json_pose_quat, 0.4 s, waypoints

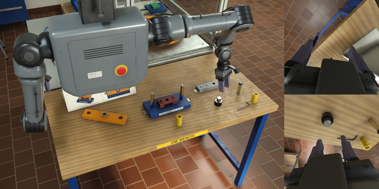R 147 -684 127, -19 -12 -97, 54 -84 0, 48. L 379 300 132, 0 0 -100, 63 -77 0, 94. Base. Camera -938 119 1144, 73 -22 -64, -29 -96 0
{"right": {"position": [0.147, -0.684, 0.127], "rotation": [0.032, 0.953, 0.279, -0.110], "gripper": 0.048}, "left": {"position": [0.379, 0.300, 0.132], "rotation": [0.001, 0.942, 0.337, -0.002], "gripper": 0.094}, "base": [0.000, 0.000, 0.000]}

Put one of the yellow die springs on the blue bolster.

{"right": {"position": [0.124, -0.816, 0.124], "rotation": [0.082, 0.861, 0.481, -0.142]}}
